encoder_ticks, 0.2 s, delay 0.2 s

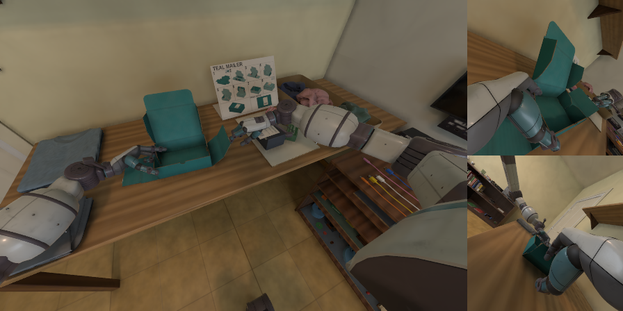R joints 64 63 -45 94 138 -55 -94, 686 -270 84, 24 53 -81, 4 83 55, 32, tips 22 21 153, 22 91 155, 8 55 92. L joints 71 45 -55 85 129 -43 -1, 744 82 64, -37 -87 -34, -92 38 4, 78, tips 21 7 153, 21 -130 152, 9 -54 93. Torso joints 403. Base. Camera 214 -34 591, 60 -27 -75, -42 -91 0
2775,2762,1539,3118,3620,1427,983,32,22,21,153,22,91,155,8,55,92,2860,2555,1418,3010,3521,1555,2042,78,21,7,153,21,-130,152,9,-54,93,403,0,0,2048

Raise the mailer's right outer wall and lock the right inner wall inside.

2826,2717,1497,3154,3553,1485,1066,30,22,23,153,22,93,155,8,54,92,2862,2552,1404,2994,3526,1548,2076,64,23,-7,155,8,-128,149,8,-54,93,403,0,0,2048
